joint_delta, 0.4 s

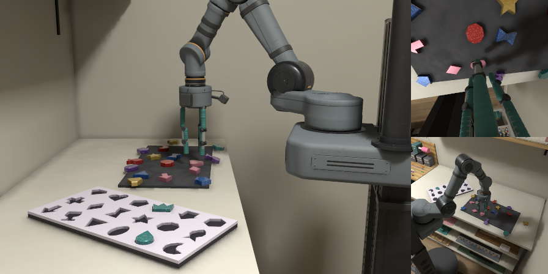R joints 43 -30 24 124 -10 38 -74, 464 -175 883, -1 0 -100, 78 -63 -1, 47. Torso joints 731. Base. Camera 73 1086 1197, 27 -94 -20, -96 -28 0

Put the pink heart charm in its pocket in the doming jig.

R500499513506506476508500 B500500500
